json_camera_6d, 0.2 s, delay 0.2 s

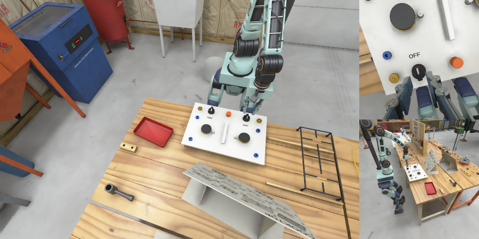R 353 -47 876, 7 56 83, -95 -21 22, 30. Base. Camera 1717, -6 -56 -82
{"arm": {"position": [0.353, -0.047, 0.876], "rotation": [-0.302, 0.800, -0.519, -0.951, -0.215, 0.221], "gripper": 0.030}, "base": [0.000, 0.000, 0.000]}

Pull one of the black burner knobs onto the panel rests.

{"arm": {"position": [0.354, -0.043, 0.881], "rotation": [-0.298, 0.802, -0.518, -0.953, -0.215, 0.216], "gripper": 0.030}, "base": [0.000, 0.000, 0.000]}
